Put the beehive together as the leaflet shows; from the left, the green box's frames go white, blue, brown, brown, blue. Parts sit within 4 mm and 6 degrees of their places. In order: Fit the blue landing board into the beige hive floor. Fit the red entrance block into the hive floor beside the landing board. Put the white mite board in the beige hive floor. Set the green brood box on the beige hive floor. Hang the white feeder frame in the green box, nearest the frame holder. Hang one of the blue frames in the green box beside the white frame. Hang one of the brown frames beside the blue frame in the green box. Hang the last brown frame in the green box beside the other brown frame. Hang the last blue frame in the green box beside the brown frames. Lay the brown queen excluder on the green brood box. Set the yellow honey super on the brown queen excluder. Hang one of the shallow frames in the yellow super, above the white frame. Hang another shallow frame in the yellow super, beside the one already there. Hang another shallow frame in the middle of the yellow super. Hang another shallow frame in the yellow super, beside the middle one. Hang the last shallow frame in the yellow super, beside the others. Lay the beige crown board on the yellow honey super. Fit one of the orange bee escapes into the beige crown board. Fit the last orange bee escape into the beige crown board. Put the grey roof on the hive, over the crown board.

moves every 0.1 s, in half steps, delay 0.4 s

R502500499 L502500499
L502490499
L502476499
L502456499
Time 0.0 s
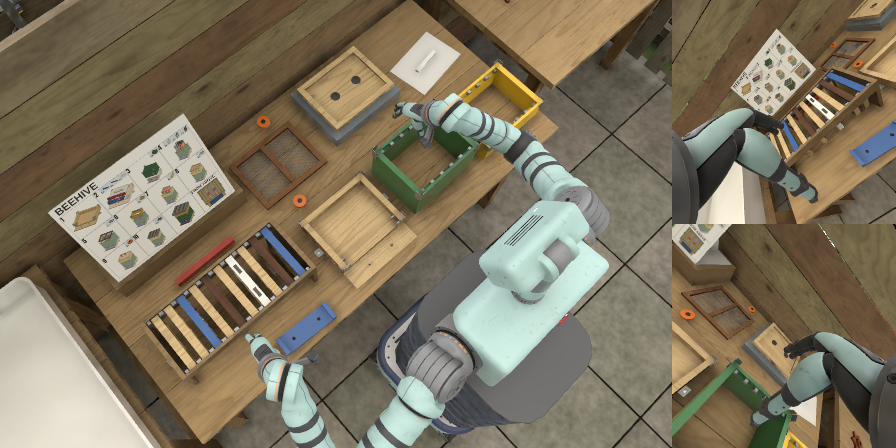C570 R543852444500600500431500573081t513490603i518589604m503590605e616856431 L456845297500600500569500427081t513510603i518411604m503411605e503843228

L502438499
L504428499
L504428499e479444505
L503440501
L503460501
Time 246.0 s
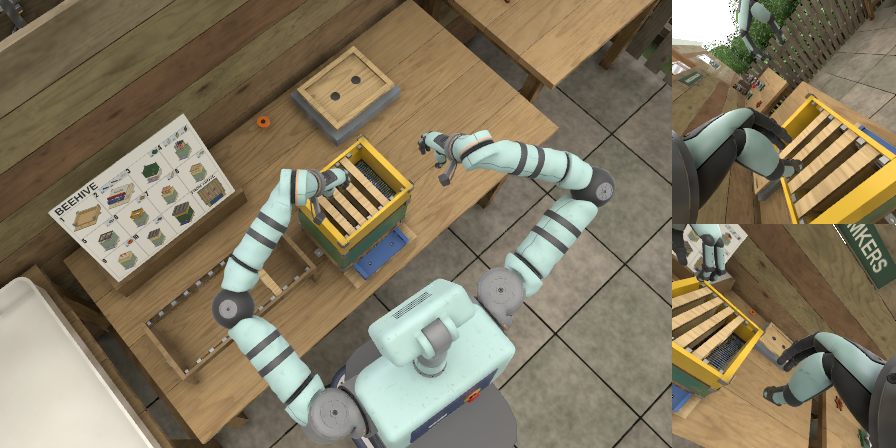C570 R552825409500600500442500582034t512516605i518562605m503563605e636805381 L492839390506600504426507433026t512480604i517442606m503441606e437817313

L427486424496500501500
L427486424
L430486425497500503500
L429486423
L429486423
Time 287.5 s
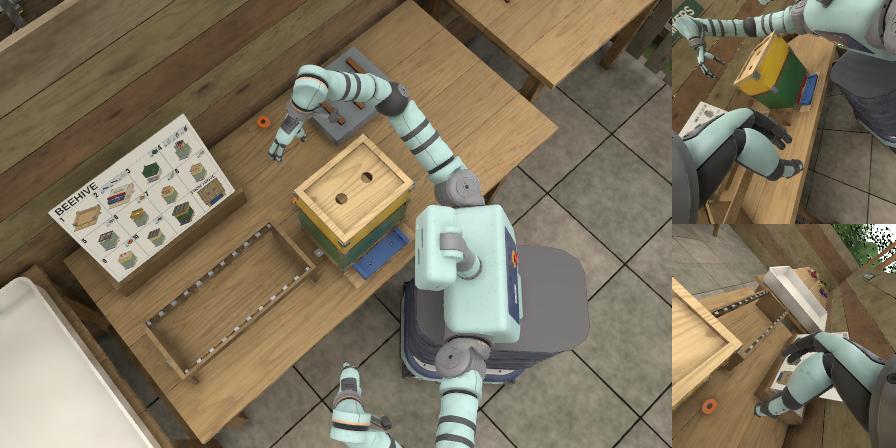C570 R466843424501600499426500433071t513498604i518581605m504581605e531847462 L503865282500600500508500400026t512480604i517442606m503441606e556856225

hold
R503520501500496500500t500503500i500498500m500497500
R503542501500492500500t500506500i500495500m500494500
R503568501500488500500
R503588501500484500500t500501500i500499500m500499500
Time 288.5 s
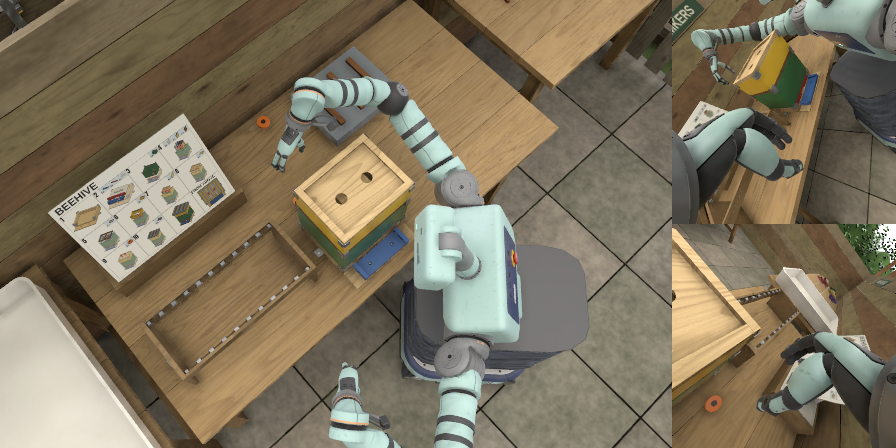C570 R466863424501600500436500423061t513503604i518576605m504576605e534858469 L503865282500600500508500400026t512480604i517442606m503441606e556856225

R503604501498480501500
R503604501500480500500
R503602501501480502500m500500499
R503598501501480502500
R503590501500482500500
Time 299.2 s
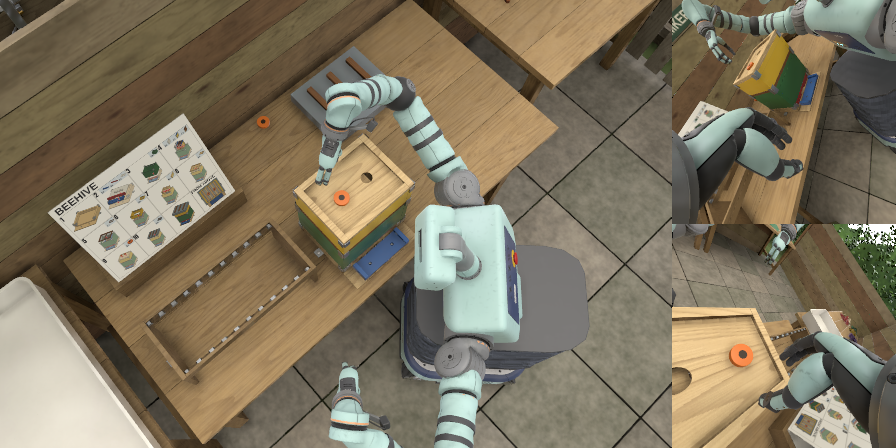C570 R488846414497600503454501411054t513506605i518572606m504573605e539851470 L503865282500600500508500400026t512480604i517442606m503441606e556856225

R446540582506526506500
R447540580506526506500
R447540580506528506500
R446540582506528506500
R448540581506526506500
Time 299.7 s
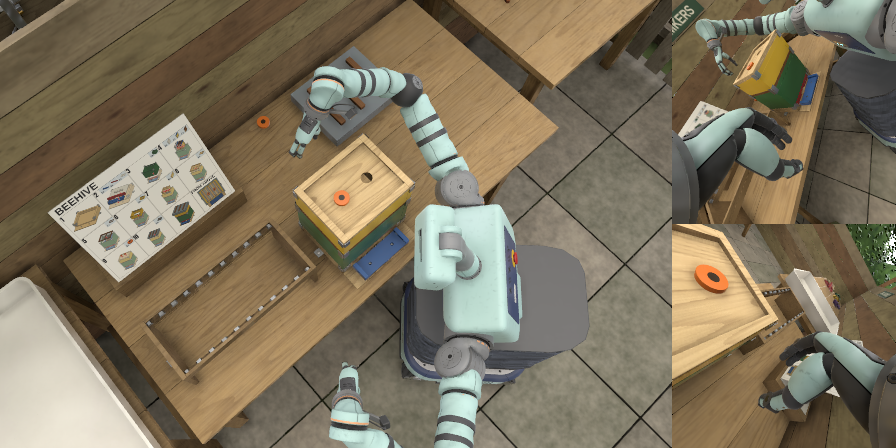C570 R472858437494599509434503425054t513506605i518572606m504573605e543856474 L503865282500600500508500400026t512480604i517442606m503441606e556856225

R447542580506526506500
R445540580506526506500
R445540580506526506500
R445542580506526506500
R448548577506526504500
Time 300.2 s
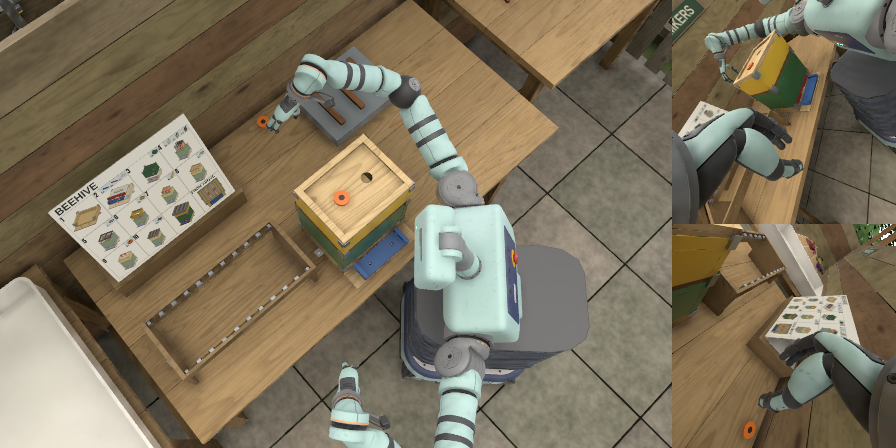C570 R459867458493599515418503443054t513506605i518572606m504573605e542859475 L503865282500600500508500400026t512480604i517442606m503441606e556856225

R451556572506524504500
R456568564506520506500
R463582553506518504500
R474594536503512503500
R482600521503508503500
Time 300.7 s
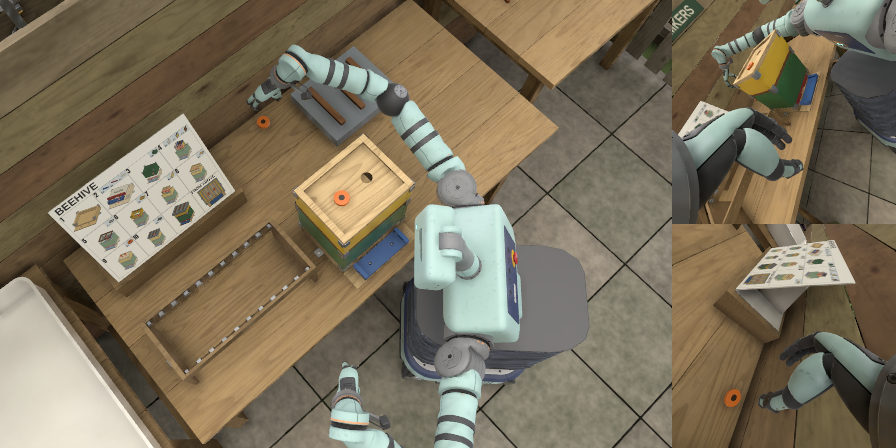C570 R442881482494598521406502467054t513506605i518572606m504573605e531864469 L503865282500600500508500400026t512480604i517442606m503441606e556856225

R491600510
R499594503
R503570501
R502544499
R501524497
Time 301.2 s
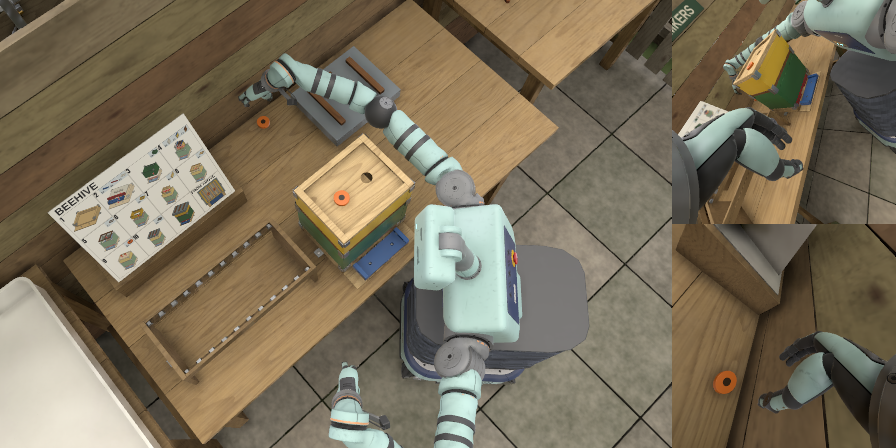C570 R434905494495597525402500479054t513506605i518572606m504573605e527876468 L503865282500600500508500400026t512480604i517442606m503441606e556856225

R501510497
R502504499
hold
hold
hold
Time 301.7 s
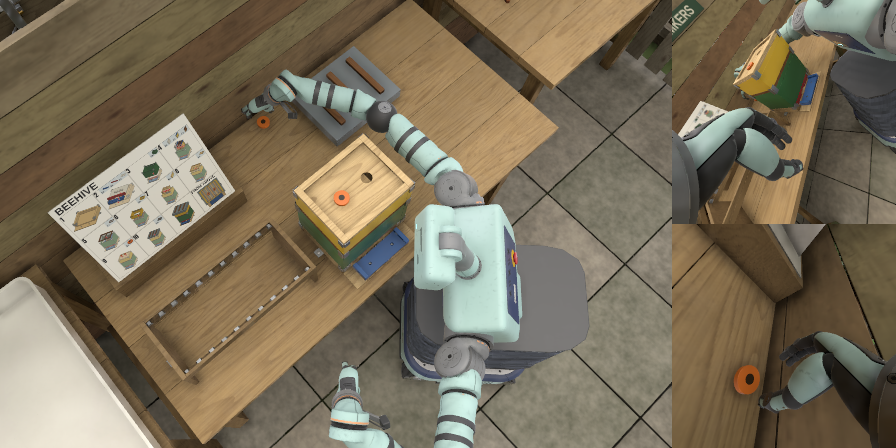C570 R434920494494597525402500479054t513506605i518572606m504573605e528882469 L503865282500600500508500400026t512480604i517442606m503441606e556856225

R506516498t500502500i500499500m500499500
R508534499t500507500i500496500m500498500
R506544500500502500500t500502500i500499500m500499500
R504546501t500499500
R504536499
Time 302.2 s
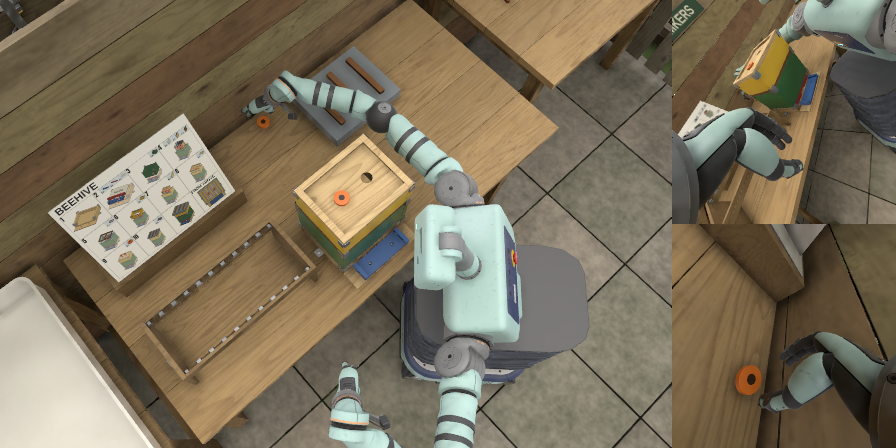C570 R434920494494597525402500479054t513506605i518572606m504573605e528882469 L503865282500600500508500400026t512480604i517442606m503441606e556856225

R504524499
R502514499
hold
R502500499
hold
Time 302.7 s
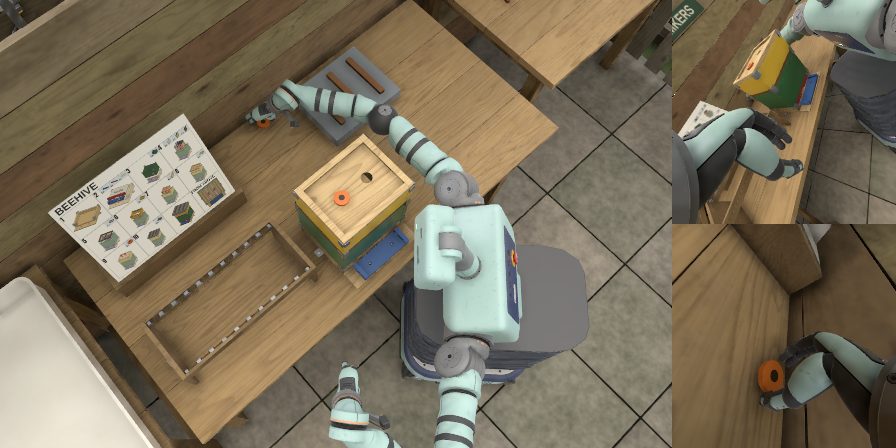C570 R435932494495597525402500480051t513508605i518571606m504572605e530888470 L503865282500600500508500400026t512480604i517442606m503441606e556856225

hold
Rt500504500i500496500m500495500
hold
Rt500504500i500495500m500495500
Rt500504500i500495500m500495500
Rt500504500i500495500m500495500
Rt500504500i500494500m500495500
Rt500499500i500499500m500495500
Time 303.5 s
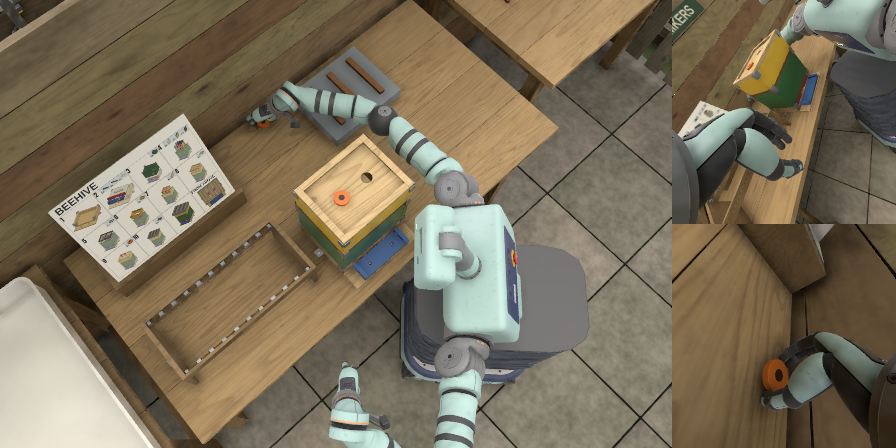C570 R435933494495597525402500480045t513510605i518568606m504568605e529888470 L503865282500600500508500400026t512480604i517442606m503441606e556856225

Rm500495500
Rt500504499i500497499m500500499
Rt500512498i500493498m500500499
Rt501515498i500492499m500499499
Rt501513498m500497499
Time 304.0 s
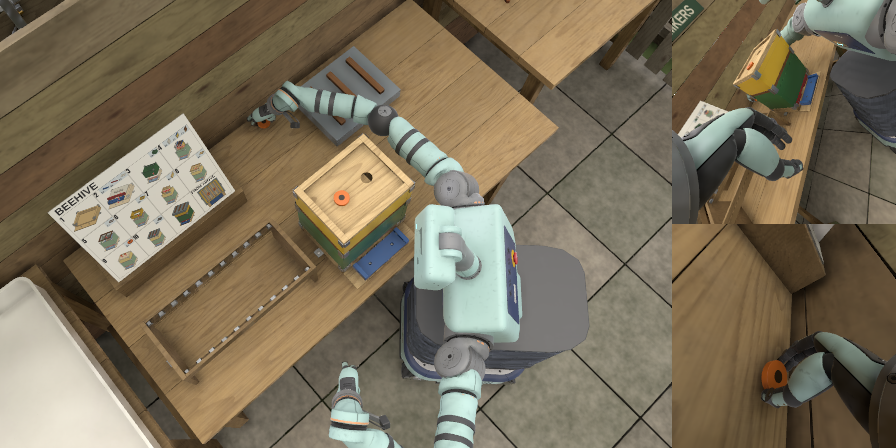C570 R435933494495597525402500480038t513512605i518563606m504561605e529888470 L503865282500600500508500400026t512480604i517442606m503441606e556856225

R502490499i499491498m500496499
R502472499i499490498
R503446497t501512498
R506424492500498500500t501513498m500496499
R512416475500492500500
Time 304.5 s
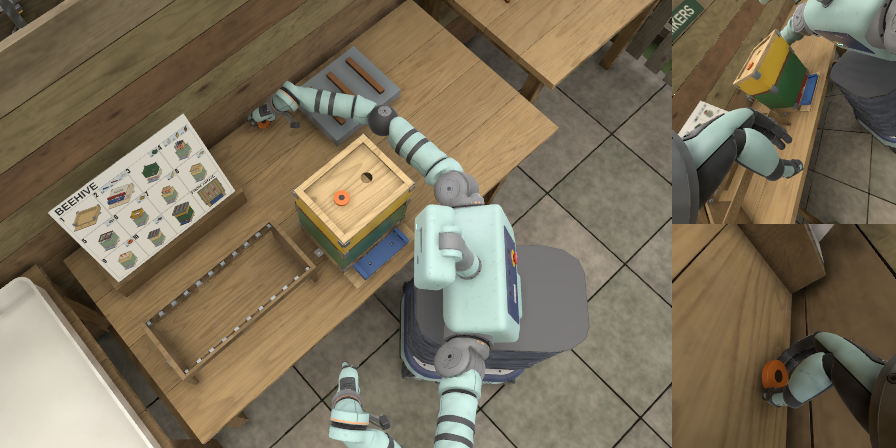C570 R435933494495597525402500480036t513514604i518563606m504562605e529888470 L503865282500600500508500400026t512480604i517442606m503441606e556856225

R523424450500486500500
R532434432500482500500t501514498i500490498
R535440422498480501500e535464522
R534442421498478501500
R535444418499476498500
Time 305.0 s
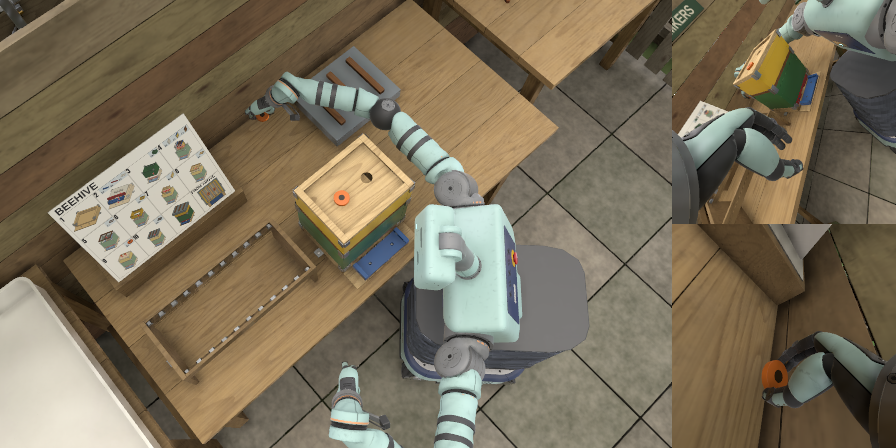C570 R436915490494597525403500476036t513514604i517562605m503561605e533879473 L503865282500600500508500400026t512480604i517442606m503441606e556856225

R535444418499478498500
R534442421497478499500
R534442421497478499500
R535444418498478501500
R534446421498478501500
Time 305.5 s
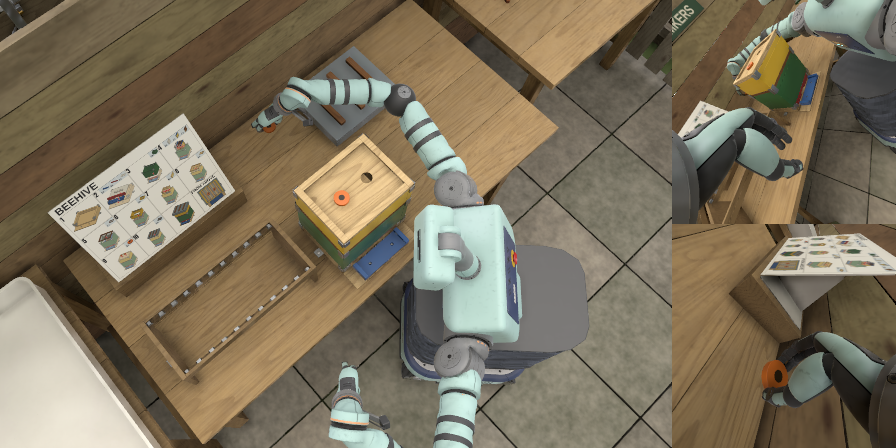C570 R445898468489596524410500457035t513514604i518562605m503561605e542870477 L503865282500600500508500400026t512480604i517442606m503441606e556856225

R533446425499478498500
R527456436499482498500
R519470456498488501500
R511484475498492501500
R507492489
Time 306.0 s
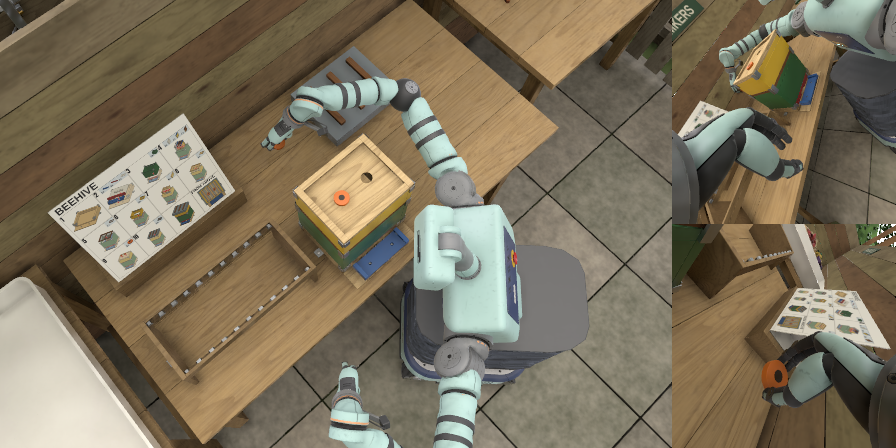C570 R453884449484596521419500441035t513514604i518562605m503561605e543866477 L503865282500600500508500400026t512480604i517442606m503441606e556856225

R504496494
hold
hold
hold
B498497500
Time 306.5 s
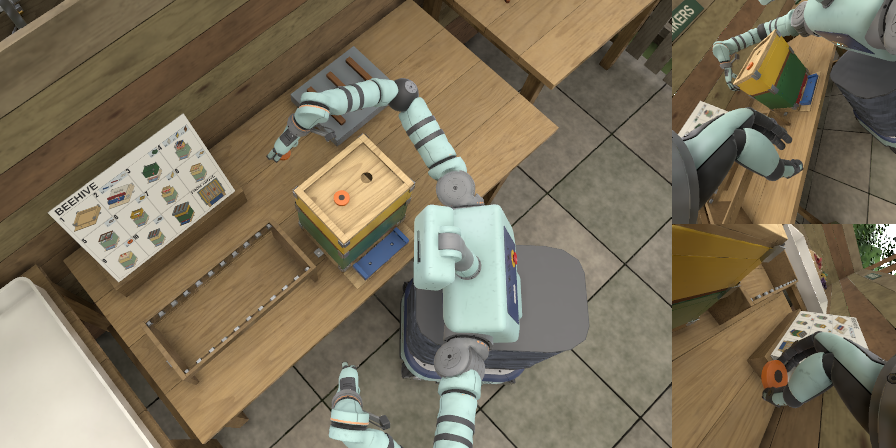C570 R458877438482596519426500433035t513514604i518562605m503561605e541864476 L503865282500600500508500400026t512480604i517442606m503441606e556856225

B490490500
B480480500
B471471499
B464464499
B460460499
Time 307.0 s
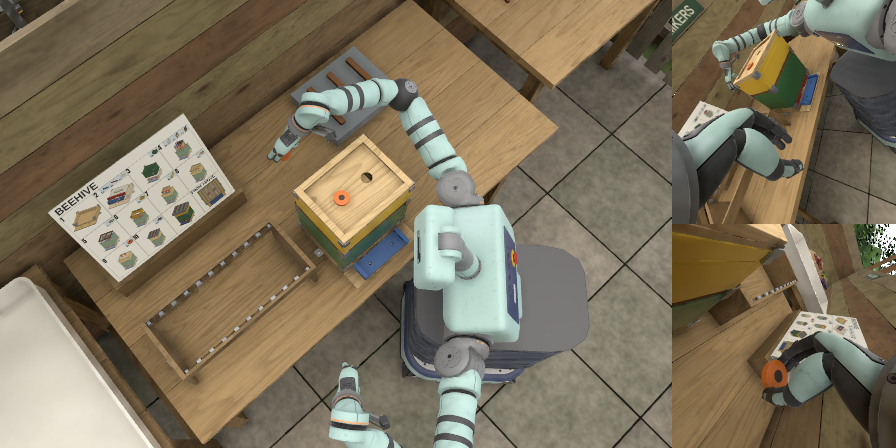C570 R458877438482597519426500433035t513514604i518562605m503561605e541864476 L504865282500600500508500400026t512480604i517442606m503441606e556856225

B460460499
B463463499
B468468499
B476476499
B486486499
